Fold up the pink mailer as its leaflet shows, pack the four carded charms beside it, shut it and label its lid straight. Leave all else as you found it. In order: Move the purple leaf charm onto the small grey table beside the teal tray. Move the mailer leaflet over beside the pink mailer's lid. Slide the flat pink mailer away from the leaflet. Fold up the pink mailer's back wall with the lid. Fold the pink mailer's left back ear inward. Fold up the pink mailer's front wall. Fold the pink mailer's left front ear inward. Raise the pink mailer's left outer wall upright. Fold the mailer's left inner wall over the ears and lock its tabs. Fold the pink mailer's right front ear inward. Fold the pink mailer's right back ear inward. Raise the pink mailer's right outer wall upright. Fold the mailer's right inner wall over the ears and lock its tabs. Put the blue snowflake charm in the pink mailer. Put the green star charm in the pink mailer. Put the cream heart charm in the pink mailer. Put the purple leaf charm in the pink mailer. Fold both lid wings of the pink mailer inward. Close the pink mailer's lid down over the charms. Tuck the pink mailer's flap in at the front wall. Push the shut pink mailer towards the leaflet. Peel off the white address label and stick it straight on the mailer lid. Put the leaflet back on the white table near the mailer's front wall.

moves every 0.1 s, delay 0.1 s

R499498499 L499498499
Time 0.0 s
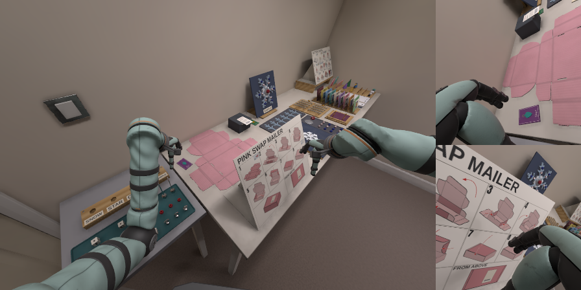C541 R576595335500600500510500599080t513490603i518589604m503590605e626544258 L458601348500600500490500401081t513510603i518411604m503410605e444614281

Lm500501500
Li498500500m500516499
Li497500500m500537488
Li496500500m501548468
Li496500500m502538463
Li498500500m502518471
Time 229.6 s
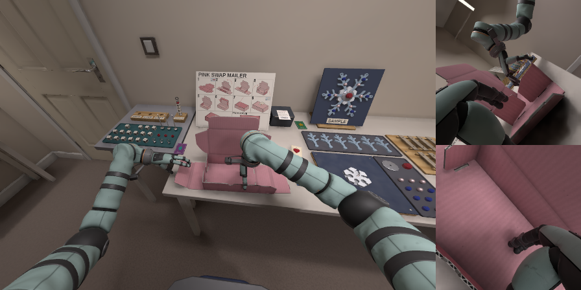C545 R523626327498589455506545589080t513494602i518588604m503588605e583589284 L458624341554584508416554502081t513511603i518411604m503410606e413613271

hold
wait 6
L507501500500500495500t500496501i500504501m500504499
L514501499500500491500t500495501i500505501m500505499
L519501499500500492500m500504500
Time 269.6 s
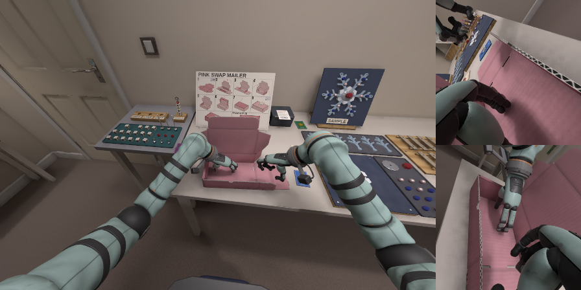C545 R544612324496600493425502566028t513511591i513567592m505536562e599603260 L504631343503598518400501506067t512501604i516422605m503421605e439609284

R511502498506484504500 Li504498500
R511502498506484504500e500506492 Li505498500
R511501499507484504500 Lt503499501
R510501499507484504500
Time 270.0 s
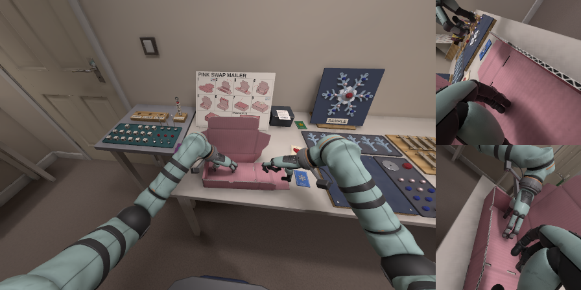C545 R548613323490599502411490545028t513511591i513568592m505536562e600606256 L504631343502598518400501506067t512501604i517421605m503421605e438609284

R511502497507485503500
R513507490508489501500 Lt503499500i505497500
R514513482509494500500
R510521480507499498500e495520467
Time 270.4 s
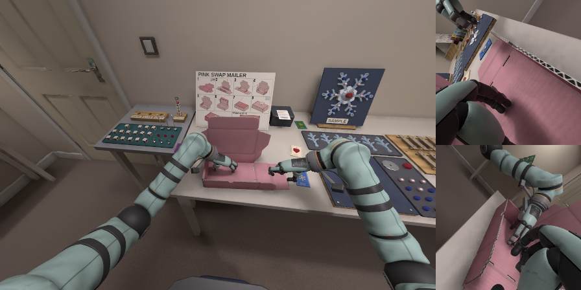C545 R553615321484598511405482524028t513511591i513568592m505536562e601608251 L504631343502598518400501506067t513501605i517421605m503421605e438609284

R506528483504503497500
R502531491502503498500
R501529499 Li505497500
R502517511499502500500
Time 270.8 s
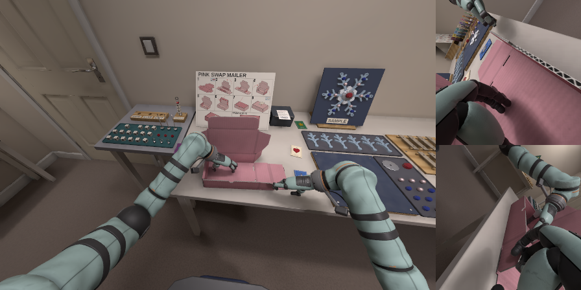C545 R557627314487597519404482524028t513511591i513568592m505536562e598616238 L504631343502598518400501506067t513501604i517421605m503421605e438609284

R502505521499503500500e492500516
R498499525499503500500e491498521 Li505497500
R492497524498504500500e491497522
R486497520495505501500e491496521
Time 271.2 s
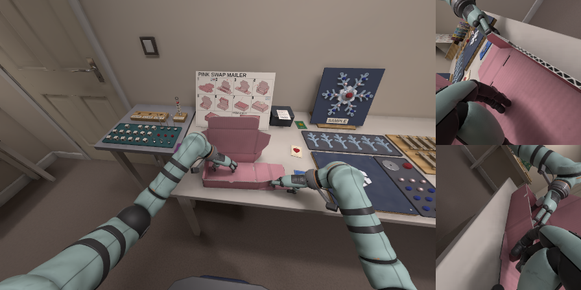C545 R557631321487597518405482527028t513511591i513568592m505536562e594617243 L504631343502598518400501506067t513501604i518421605m503421605e438609284

R481499515492505502500e490496520
R476499510491505501500e490496518
R475499505490505498500e491496516 Li505496500
R475500498491505497500
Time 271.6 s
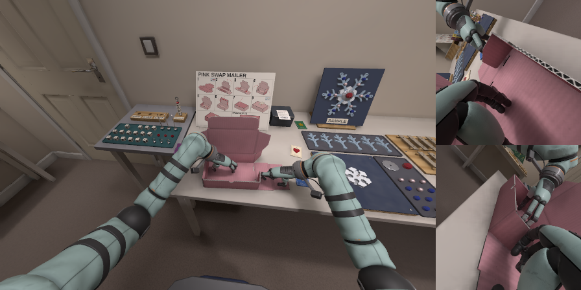C545 R549631328486599508408484535028t513511591i513568592m505536562e590615251 L504631343502598518400501506067t513501604i518421605m503421605e438609284

R476501493492504496500 Lt502500500
R478500488494503497500
R482500485497502498500
R489500489
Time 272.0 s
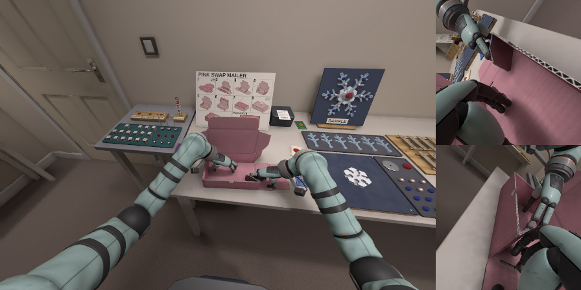C545 R539632324491600497410494543028t513511591i513568592m505536562e587615254 L504631343503598518400502506067t513500604i518421606m503421605e439609284

R497500496
R511499508501499502500
R523499517504497503500
R529498515507496503500e505498499 Li504497499
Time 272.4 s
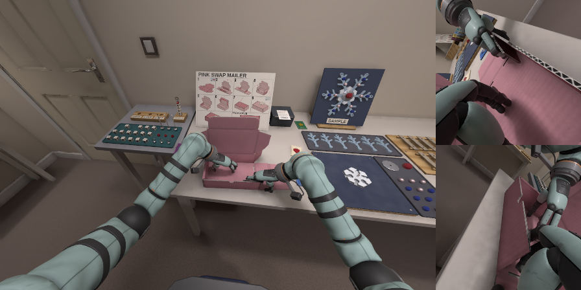C545 R538632323491600497410493543028t513511591i513568591m505536562e588615254 L504631343503598518400502506067t513500604i518420606m503421605e439609284

R530498510509496504500e505501493
R519498505507497502500
R507499501
Lt502500501
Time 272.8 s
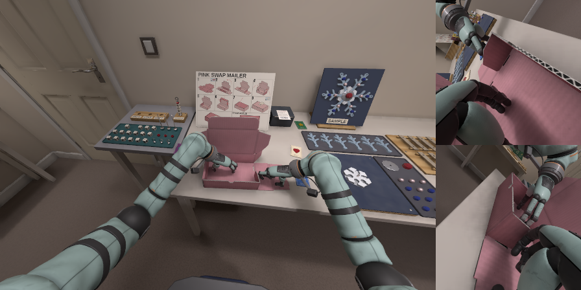C545 R549631328486599507408485537028t513511591i513568591m505536562e590615252 L504631343502598518400501506067t513501604i518421605m503421605e438609284

R500500500500500500500
hold
hold
R499499501
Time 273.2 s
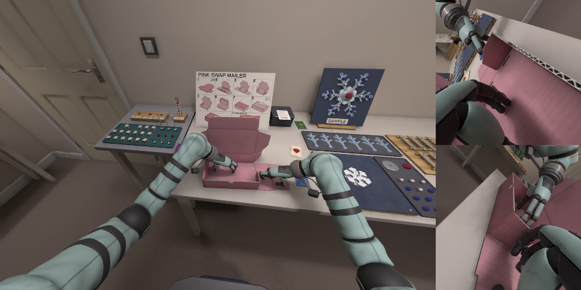C545 R549631328487599508408485536028t513511591i513568591m505536562e590615252 L504631343502598518400501506067t513501605i518421605m503421605e439609284

hold
R505499509501501500500
R515499524502502501500 Lt502501500
R521499536503504501500
R519498542502505500500 Lt502501499
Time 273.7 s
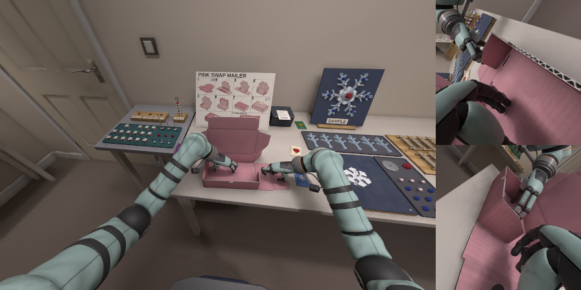C545 R553631335486598510409483538028t513511591i513568591m505536562e590613255 L504631343502598518400501506067t513501605i518421605m503421605e439609284

R517498545501506500500e490483532
R517498546501507499500
R511499544501506499500
R502499540501504499500
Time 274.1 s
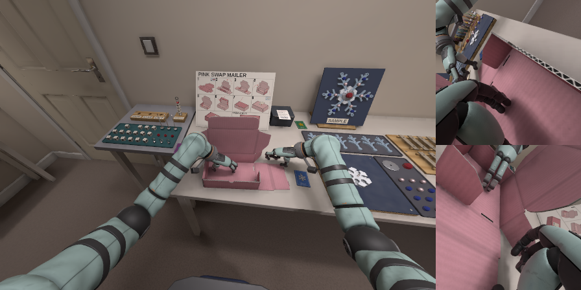C545 R561631354486598512413482545028t513511591i513568591m505536562e587605268 L504631342502598518400501506067t513501604i518420605m503421605e439609284

R492499534
R484499527
R479499517
R476500504500501500500 Lt502500501i503497501
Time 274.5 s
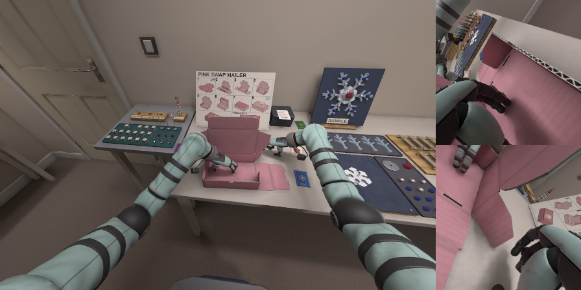C545 R557631367487598513414483547028t513511591i513568591m505536562e580594281 L504631342502598518400501506067t513501604i518420605m503421605e438609284

R480500493
R487499484
R499499482
R512500484 Lt501500500i502495499
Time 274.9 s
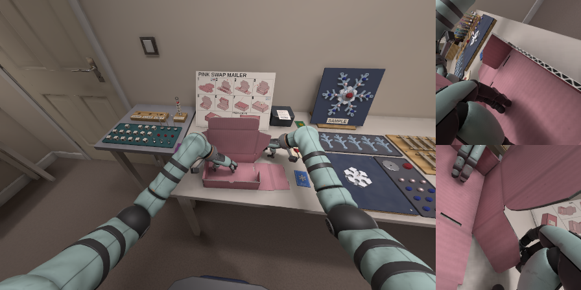C545 R550630364488598513414483548028t513511591i513568591m505536562e578598278 L504631342503598518400502506067t513500605i518421606m503421605e439609284

R517501484497500502500 Lt500494501i501500500m500502500
R517501483494500503500 Lt501487501i500504501m500504500
R514502481492500504500 Lt501482500i500508501m500506500
R510502479491500505500 Lt502483500
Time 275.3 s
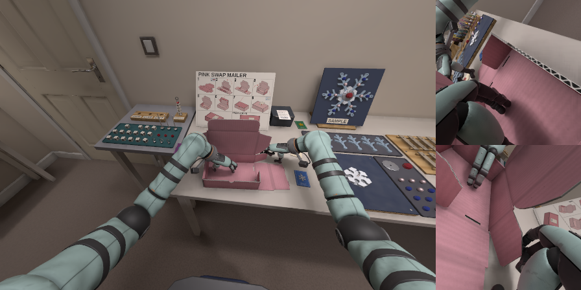C545 R557631355483598506415483550029t513511591i513568592m505536562e585603272 L504631342502598518400501506064t511499605i516420606m503424605e439609284

R505502477493500504500 Lt502485500i501508501m500502500
R500501476495501503500 L500512501t502489500i501507500m500499500
R494500478498501501500i500499500e502515481 Lt502494500i501505500m500497500
R487500481503501498500 Lt502497501i501503500m500497500
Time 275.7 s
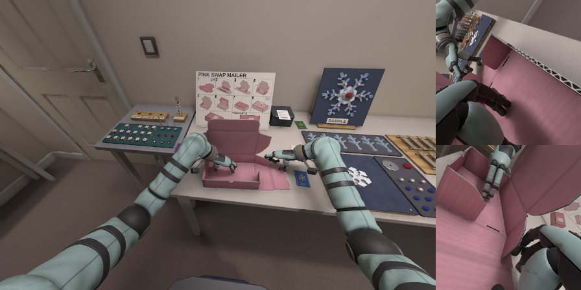C545 R557631345479598499416483552029t513511591i513568592m505536562e588606267 L504631342502598518400501506059t511495605i516421606m503426605e438609284

R481500485508501494500 Lt502500500m500497500
R478500490511501491500 Lt502502500
R478500495512502489500 Li502501500m500498500
R481500499512502488500 Lt502503500i502500500
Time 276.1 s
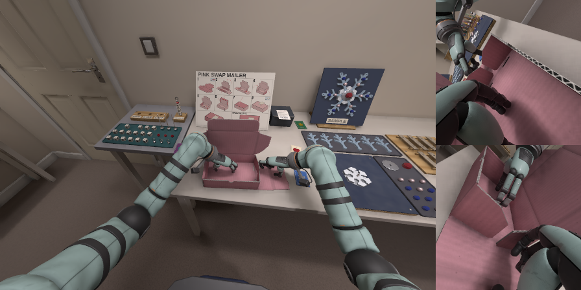C545 R549631340490599513416485552028t513511591i513567592m505536562e585614258 L504631343502598518400501507060t511495605i516422606m503423605e438609284

R482500503512502487500 Lt502503500
R481501507511502486500 Lt502504500m500499500
R481501511509502488500
R482500516506502492500i500501499e482500509 Li501499500
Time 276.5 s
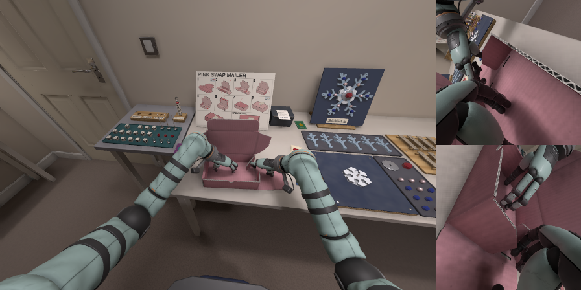C545 R542631342510595530415492552028t513511591i513567592m505536562e580617255 L504631343502598518400501506061t511495605i516422606m503422605e439609284

R486500515504502495500
R492500510
R503500499499499502500
R514499488495498506500
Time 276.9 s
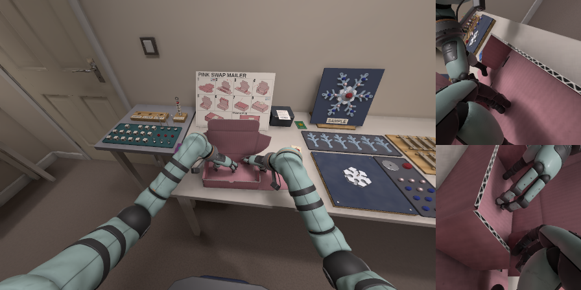C545 R538631347516593534416495554028t513511591i513567591m505536562e574617258 L504631343502598518400501506061t511495604i516422605m503421605e439609284

R520499484492498509500
R521499488491498511500i500500501
R519499493490498512500
R517500497489498512500
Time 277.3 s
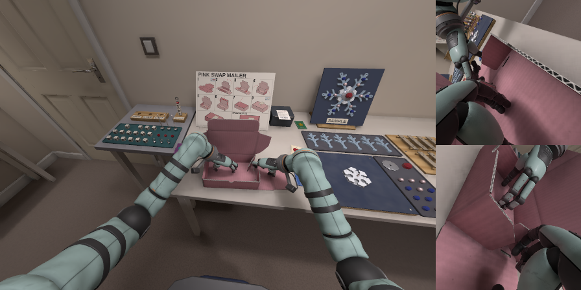C545 R545631341501597524415488552029t513511591i513568591m505536562e580617255 L504631343502598518400501507061t511495604i516422605m503421605e439609284

R518499499490495511500
R521498499492492510500e512490508
R523497498495489508500 Lt502505500
R523496497499486505500
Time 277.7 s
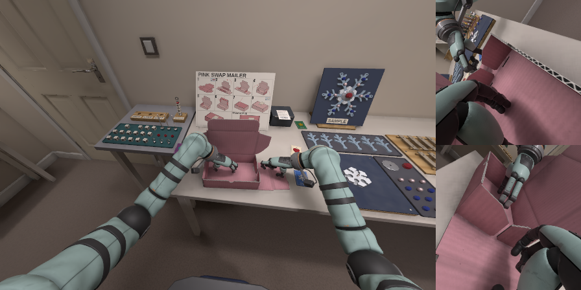C545 R554631339484598510413481546028t513511591i513568592m505536562e587613257 L504631342502598518400501507061t511495604i516422605m503421605e439609284

R523495498501485504500
R522496497501485504500
R517497498501488503500
R508498500
